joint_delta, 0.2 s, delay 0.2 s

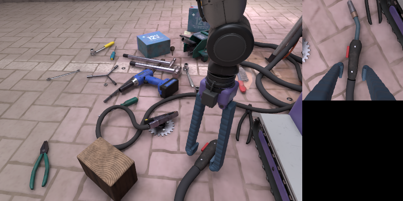R joints -80 99 100 -1 -18 117, 104 449 56, -1 -1 -100, -59 -81 1, 64. Torso joints 7. Camera -284 554 630, 75 12 -65, 13 -99 -4

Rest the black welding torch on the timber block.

R500525470499502501500
